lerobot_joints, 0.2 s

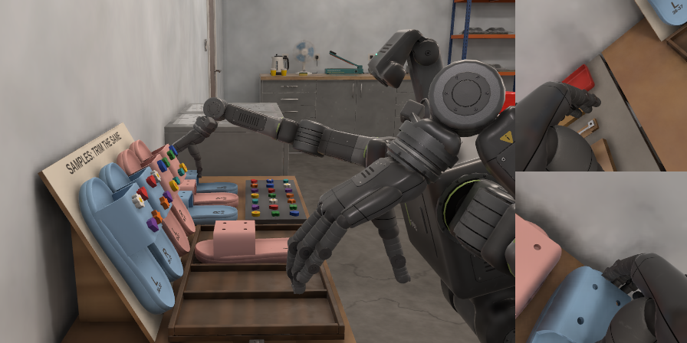R joints 108 58 -69 45 85 -70 -18, 665 -567 56, -1 0 -100, 100 4 -1, 78, tips 16 2 125, 21 96 126, 4 95 125, -13 96 121, -27 92 108. L joints 134 97 -65 123 99 -101 27, 359 418 186, 0 0 -100, -100 0 0, 96, tips 15 12 123, 21 -106 124, 4 -106 125, -13 -107 122, -28 -104 102. Torso joints 106. Base. Camera 473 939 432, -2 -97 -24, -100 2 0
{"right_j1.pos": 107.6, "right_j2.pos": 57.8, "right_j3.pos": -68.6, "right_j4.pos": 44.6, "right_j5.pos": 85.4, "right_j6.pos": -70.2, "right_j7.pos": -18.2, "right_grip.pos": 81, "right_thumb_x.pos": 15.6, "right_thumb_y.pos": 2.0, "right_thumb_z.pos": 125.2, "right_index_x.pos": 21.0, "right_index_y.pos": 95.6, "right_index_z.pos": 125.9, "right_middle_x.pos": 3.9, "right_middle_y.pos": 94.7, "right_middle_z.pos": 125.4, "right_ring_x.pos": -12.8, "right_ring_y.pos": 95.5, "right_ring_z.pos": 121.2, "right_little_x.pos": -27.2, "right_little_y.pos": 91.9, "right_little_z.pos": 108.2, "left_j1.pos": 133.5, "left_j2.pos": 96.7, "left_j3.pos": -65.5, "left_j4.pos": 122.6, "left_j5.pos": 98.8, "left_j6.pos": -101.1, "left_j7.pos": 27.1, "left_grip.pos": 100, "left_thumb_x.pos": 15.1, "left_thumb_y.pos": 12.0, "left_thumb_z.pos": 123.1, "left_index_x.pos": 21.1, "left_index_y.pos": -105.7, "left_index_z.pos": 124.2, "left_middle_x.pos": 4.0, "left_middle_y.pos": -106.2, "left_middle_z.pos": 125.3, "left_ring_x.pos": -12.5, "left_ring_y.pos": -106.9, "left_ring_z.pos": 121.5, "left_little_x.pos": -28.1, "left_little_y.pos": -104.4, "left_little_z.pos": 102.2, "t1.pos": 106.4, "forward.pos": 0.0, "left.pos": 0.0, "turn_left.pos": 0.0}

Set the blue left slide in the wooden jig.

{"right_j1.pos": 107.5, "right_j2.pos": 57.9, "right_j3.pos": -68.6, "right_j4.pos": 44.7, "right_j5.pos": 85.4, "right_j6.pos": -70.1, "right_j7.pos": -18.1, "right_grip.pos": 66, "right_thumb_x.pos": 15.5, "right_thumb_y.pos": 17.6, "right_thumb_z.pos": 125.4, "right_index_x.pos": 20.9, "right_index_y.pos": 85.8, "right_index_z.pos": 127.0, "right_middle_x.pos": 3.9, "right_middle_y.pos": 90.1, "right_middle_z.pos": 125.4, "right_ring_x.pos": -12.8, "right_ring_y.pos": 90.5, "right_ring_z.pos": 122.3, "right_little_x.pos": -27.1, "right_little_y.pos": 92.8, "right_little_z.pos": 108.2, "left_j1.pos": 133.5, "left_j2.pos": 96.7, "left_j3.pos": -65.5, "left_j4.pos": 122.6, "left_j5.pos": 98.8, "left_j6.pos": -101.1, "left_j7.pos": 27.1, "left_grip.pos": 100, "left_thumb_x.pos": 15.1, "left_thumb_y.pos": 12.0, "left_thumb_z.pos": 123.1, "left_index_x.pos": 21.1, "left_index_y.pos": -105.7, "left_index_z.pos": 124.2, "left_middle_x.pos": 4.0, "left_middle_y.pos": -106.2, "left_middle_z.pos": 125.3, "left_ring_x.pos": -12.5, "left_ring_y.pos": -106.9, "left_ring_z.pos": 121.5, "left_little_x.pos": -28.1, "left_little_y.pos": -104.4, "left_little_z.pos": 102.2, "t1.pos": 106.4, "forward.pos": 0.0, "left.pos": 0.0, "turn_left.pos": 0.0}
